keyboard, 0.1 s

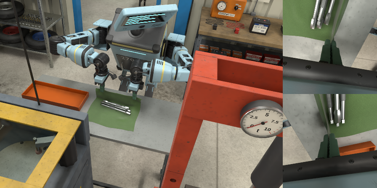R -158 983 1162, 0 100 0, -26 0 -96, 2. L 37 972 1100, 0 100 0, 27 0 96, 2. Base. Camera 1072, 5 65 76, 100 -8 0

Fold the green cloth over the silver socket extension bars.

R> d4 f7 w13 x1 L> d4 f7 w15 x2
